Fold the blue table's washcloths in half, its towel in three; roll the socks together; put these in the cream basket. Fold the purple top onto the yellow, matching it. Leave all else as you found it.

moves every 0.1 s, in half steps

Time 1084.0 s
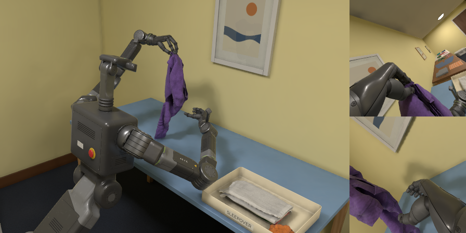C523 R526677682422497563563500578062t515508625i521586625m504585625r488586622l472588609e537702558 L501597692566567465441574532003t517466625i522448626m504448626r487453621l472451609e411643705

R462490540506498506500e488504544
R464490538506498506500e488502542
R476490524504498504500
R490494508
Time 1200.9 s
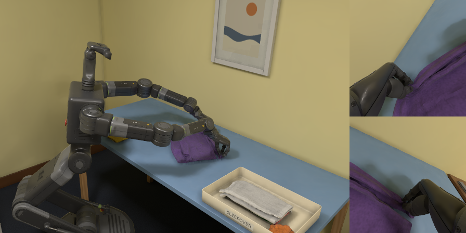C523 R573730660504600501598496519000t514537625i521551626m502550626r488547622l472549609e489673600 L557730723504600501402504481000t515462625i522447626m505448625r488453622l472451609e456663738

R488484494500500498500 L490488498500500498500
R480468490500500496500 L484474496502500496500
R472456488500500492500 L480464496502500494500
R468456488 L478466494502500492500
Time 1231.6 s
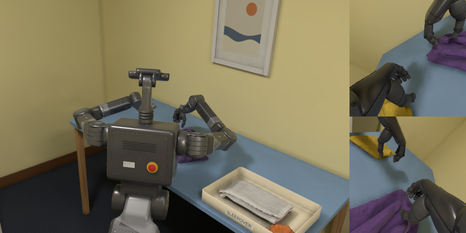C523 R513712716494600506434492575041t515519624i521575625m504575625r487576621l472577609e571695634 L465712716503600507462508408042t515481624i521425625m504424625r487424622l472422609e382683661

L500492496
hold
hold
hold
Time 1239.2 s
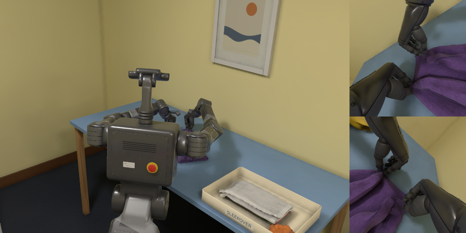C523 R530730737500600500434500575001t515535625i521551626m504551627r487550622l473550610e554689645 L501730729501600500456500410002t515467626i521449626m504449626r487453622l472450610e421691667

Rt501515495i499492497m500494497 Lt503473490i498514494m500506496
Rt503526490i499487495m501491496 L496504498t504463483i498519491m501508494
Rt504535484i498483492m501489494 Lm501508495
hold
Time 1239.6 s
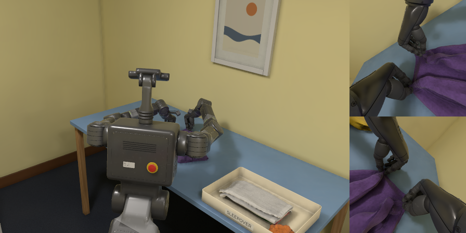C523 R530730737500600500434500575000t515538625i523549625m503548626r487547622l473549610e554689645 L501730728501600500456500410000t515464625i520449626m505449625r487453622l472451610e421691667

Rm502490494 Lt504466484
Ri497482491m503491495
hold
hold
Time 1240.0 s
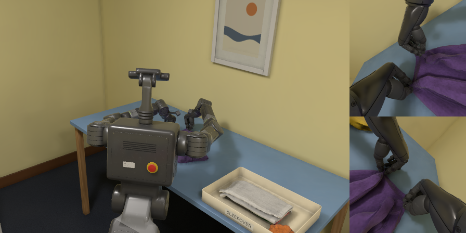C523 R530730737500600500434500575000t514539624i521550626m505548626r487547622l473549610e554689644 L501730728501600500456500410000t515464625i520448626m505449625r487453622l472451610e421691667

R502494494t505532484 L498494496
R504480488 L498480490500500502500
R504468484 L500466486
R504460480502500498500 L502458484
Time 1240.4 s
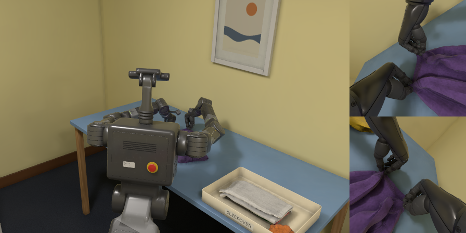C523 R530727736500600500434500575000t514539624i520551626m505548626r487547622l473549610e557690643 L501727727500600500456500410000t515463625i520448626m505450625r487453622l472451610e420689668

R504460478 L502458480
R504462478 L502460480
R504464480 L502462480
R504466478502498500500 L502466478502500502500
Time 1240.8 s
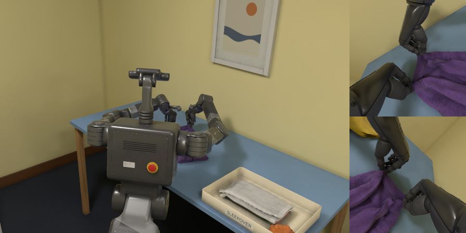C523 R531720732501600501434500575000t514539624i520551626m505548626r487547622l473549610e562689641 L501720724500600500456500410000t515463625i520448626m505450625r487453622l472451610e420687668

R504466476504498502500 L502468476
R504468472504500502500 L504468474504502502500
R504470470504500502500 L504468472504500500500
R504470470504500500500 L504468470506500502500
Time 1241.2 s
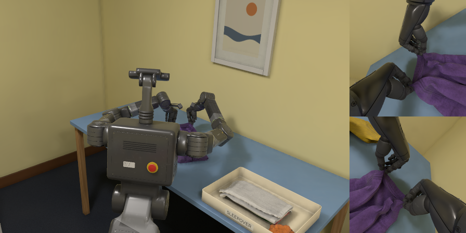C523 R532714727500600504434497575000t514539624i520551626m505548626r487547622l473549610e567691638 L502714719499600503456502410000t515463625i520448626m505450625r487453622l472451610e419684669

R504470470506500500500 L504470470
R504470468506500502500 L504470470504500502500
R504472466504500502500 L504472468504500500500e498486502
R504472466504500502500 L504472464506500500500e498486502
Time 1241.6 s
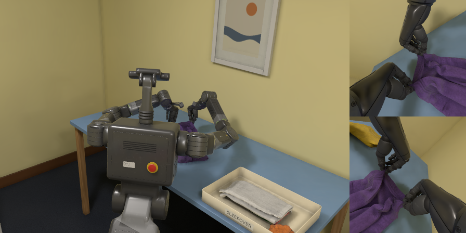C523 R533708721499600507434494575000t514539624i520551626m505548626r487547622l473549610e573692634 L504708713498600506456505410000t515463625i520448626m505450625r487453622l472451610e419682669

R502480474 L502480472e498490502
R500490486
hold
hold
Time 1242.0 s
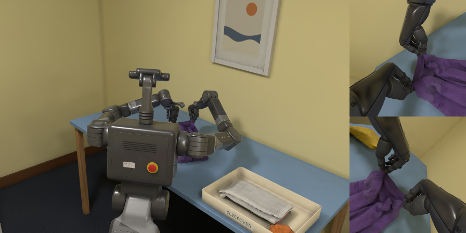C523 R534706718499600509434492575000t514539624i520550626m505548626r487547622l473549610e576693632 L504706710498600508456506410000t515463625i520448626m505450625r487453622l472451610e419681669

hold
hold
hold
R500484486502500500500 L500484486502500500500
R502470476504500500500 L502472476504502500500
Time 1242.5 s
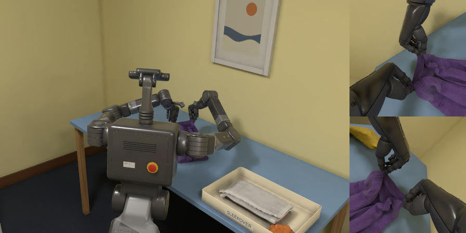C523 R534705718498600509434492574000t514539624i520550626m505548626r487547622l473549610e576693632 L504705710498600508456506410000t515463625i520448626m505450625r487453622l472451610e419680669

R504462468506500500500 L504464468506502500500
R502466466 L504468466506500502500
R502472466504500502500e522494482 L504470466506500502500
R504474466504500502500m500490495 L504474466504500500500
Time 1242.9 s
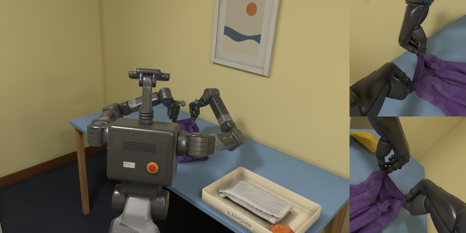C523 R535699712498599512434489574000t514539624i520550626m505548626r487547622l473549610e580692628 L505699703497599512455510411000t515463625i520448626m505450625r487453622l472451610e420677670

R504476464504500502500 L504476464504500500500
R504478462506500500500 L504478462506500500500
R504480460506500500500 L504480460506500502500
R506482458506500502500 L506482458506500502500
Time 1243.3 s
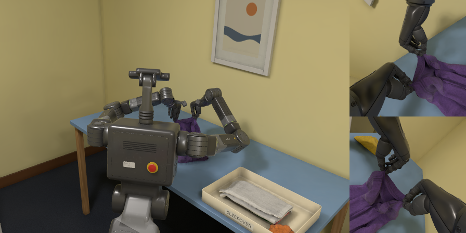C523 R536695705498599516434486574000t515539625i521550626m507548626r487547622l473549610e585692623 L506695696497599516455513412000t515463625i520448626m505450625r487453622l472451610e422676670

R506484456506500502500i498481491 L506484456506500502500
R506486456506500502500 L506488456506500500500e508476500
R504490456506500500500 L506492456506502502500e504464502
R504496458506498500500 L504496456506502502500e504458500
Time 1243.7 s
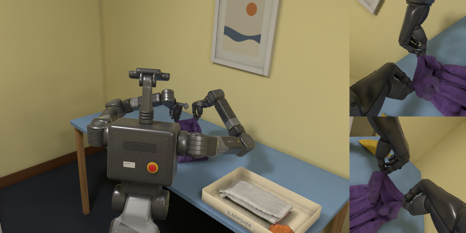C523 R538692696496598521434482573000t516539625i522550626m508549626r487547622l473549610e590693617 L508692688496598521455517412000t515463625i520447626m505450625r487453622l472451610e424671670

R504504458506498502500 L504502456506500502500e506464500
R506506458506500502500 L506506458506500500500e512474498
R506512456506500502500 L506512458506500500500e514478498
R506512456506500502500 L506514458506500502500e516474496
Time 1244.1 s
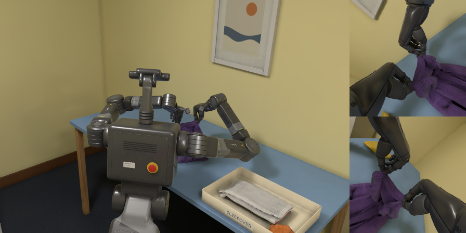C523 R539694688495597525434478572000t516539625i523550626m508549626r487547622l473549610e595696608 L510694680495597525455520413000t515463625i520447626m505450625r487453622l472451610e425665670

R506516458506500500500 L504516456506500502500e522484496
R506518460506500500500 L504516458506500502500e524510498
R504520460506500502500 L504520460506500500500
R504518462506500502500 L506520462506500500500
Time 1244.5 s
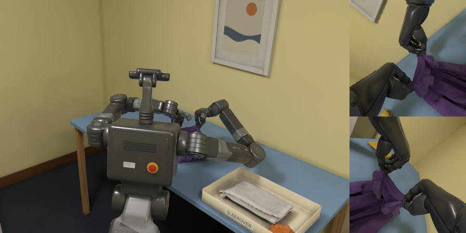C523 R541698680494595529434474571000t516539625i523550626m508549626r487547622l473549610e600697597 L511698672494595529454523414000t515463625i520447626m505450625r487453622l472451610e430665669

R504520464506500502500 L504520464508500502500
R504522466506500500500 L504522464506500502500
R504526466506500500500 L504526466506500502500
R504528468506500502500 L504528468506500500500
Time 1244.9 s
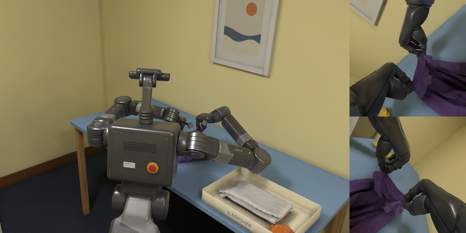C523 R542702674494594534435471570000t516539625i523550626m508549626r487547622l473549610e603697586 L512703665493594534454527415000t515463625i520447626m505450625r487453622l472451610e435667668

R504530470506500502500 L502530470506500500500
R504532470506500502500 L502532470506500502500
R504532470506500500500 L502532470506500502500
R504532470506500500500 L504530470506500500500
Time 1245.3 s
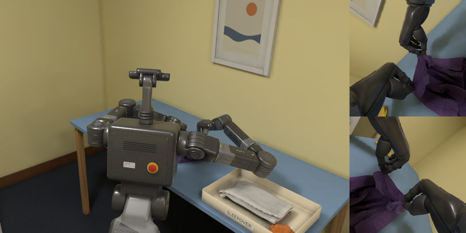C523 R543709668493592537435467569000t516539625i523550626m508548626r487547622l473549610e606694574 L513709660492592538454530417000t515462625i520447626m505450625r487453622l472451610e441671667

R502532472506500500500 L502532472504500500500e528512490
R500532474 L502534474504500502500
R502532476504500502500 L502534474504500502500
R500532478504500502500 L502532476504500500500
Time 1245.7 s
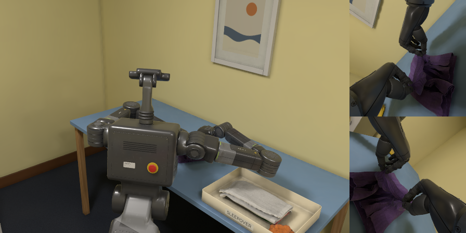C523 R544716663492591540435464567000t516539625i523550626m508548626r487547622l473549610e608686564 L514716655491591541454532418000t515462625i520447626m505450625r487453622l472451610e446674665

R500520484 L500520484
L498508494502500500500
hold
R496498500
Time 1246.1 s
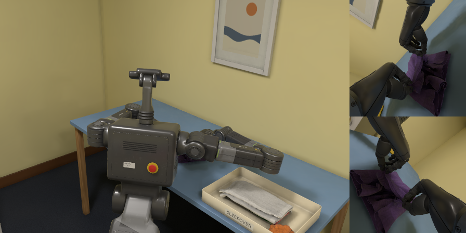C523 R544719661492591542435463567000t516539625i523550626m508548626r487547622l473549610e608682562 L514719653492590542454534418000t515462625i520447626m505450625r487453622l472451610e447676664

L498496498
hold
hold
hold
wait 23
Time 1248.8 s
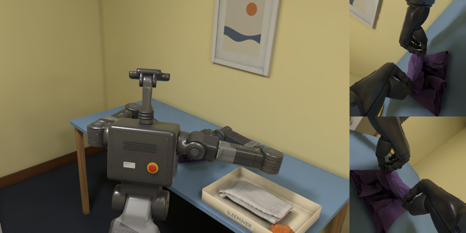C523 R544719661492591541435464567000t516539625i523550626m508548626r487547622l473549610e608682562 L514719653492590542454534418000t515462625i520447626m505450625r487453622l472451610e448675664

R500502492 L498502498
R500508486502498500500 L498506496
R502510484 L498508494
R500510484 L498508492
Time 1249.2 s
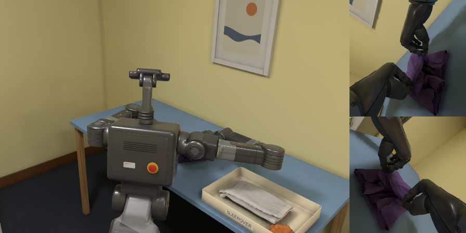C523 R544720659491590542435463566000t516539625i523550626m508548626r487547622l473549610e609675561 L514720652492590542454534418000t515462625i520447626m505450625r487453622l472451610e448676664

hold
R496502494
hold
hold
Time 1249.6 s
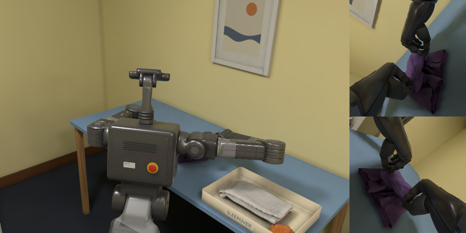C523 R544721658491590542435463566000t516539625i523550626m508548626r487547622l473549610e609670561 L514721652492590542454534418000t515462625i520447626m505450625r487453622l472451610e448677664

hold
hold
hold
R498498502
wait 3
Rt503532484 L496498498500498500500t504468485
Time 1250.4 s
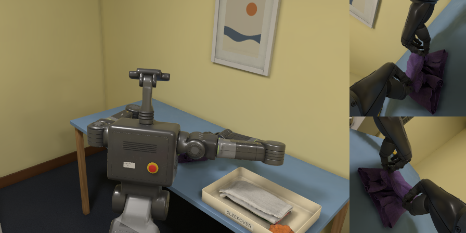C523 R545721658491590542435463566000t516539625i523550626m508548626r487547622l473549610e609671561 L514721652492590542454534418000t515462625i520447626m505450625r487453622l472451610e448677664

Rt502522490i497490495m497496496r500505500l499505500 Lt503478490i499513494m500502498r500495500l499495500
Rt500503497i499505500m497508499r500510500l498510501 Lt501496497i501498499m499491500r500488500l498487501
Rt499489500i500516500m498516500r499518500l499517501 Lt500510500i501488500m499483501r499480500l499482501
Rt500485500i500516500m499513500r500513500l500513500 Lt500514501i501487499r500483501l501484499
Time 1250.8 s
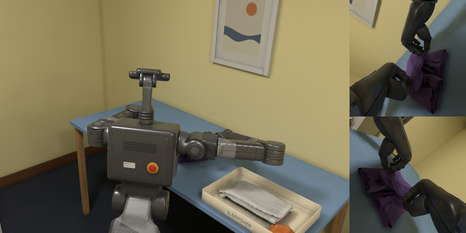C523 R545721658491590542435463566001t515539623i521556626m505556625r487557622l471559610e609671561 L514721652491590542454534418005t515462623i521443626m504442625r487442622l471440611e448677664

Rt500485501i500514499m499513500r501508500 Lt500515501i500487498m500489500r500490500l502490499
Rt500494501i499505500m499507500r501505500l501506499 Lt500506500i500494499m500497500l501496499
Rt500499500i500501500m500504500 Lt500501500i500499500
Rt500501500
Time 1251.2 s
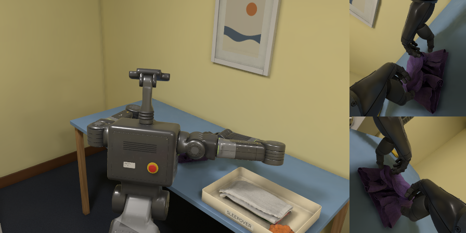C523 R545721658491590542435463566027t515526625i521568625m504568625r488567622l472569609e609671561 L514721652491590542454534418028t515475624i521431625m504432625r487432622l472430609e448677664

L498498500t500497500i500499500r500502500l500502500
Lt500493499i500501500m500502500r500504500l500504500
Ll500504500
Li500501500r500503500
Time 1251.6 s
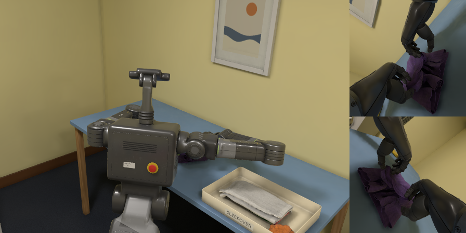C523 R545721658491590542435463566026t515526624i521568625m504568625r488568622l472570609e609671561 L514721652491590542454534418020t515468623i521433625m504434625r487436622l472434609e448677664

Lt500499500r500502500l500502500
Lt500501500r500502500
hold
Ll500501500
Lt500501501
R498496498492502498500 L498498498492500498500
R500494496480502496500 L500496496480502496500
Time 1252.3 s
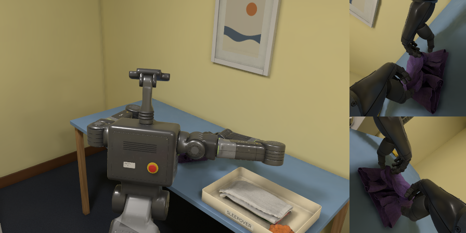C523 R545721658492591540435464567026t515526624i521568625m504568625r488568622l472570609e609673561 L514721652491591540454532417021t515470624i521432625m504434625r487438622l472436609e448677664

R498492492472500494500 L500494492472502494500m500501500r500501500l500501500
R496492488468498494500 L498494490468500492500e472514508
R498494482468500494500 L500496484470500492500e478506506
R500496476472500494500 L502496476472500494500e488492504
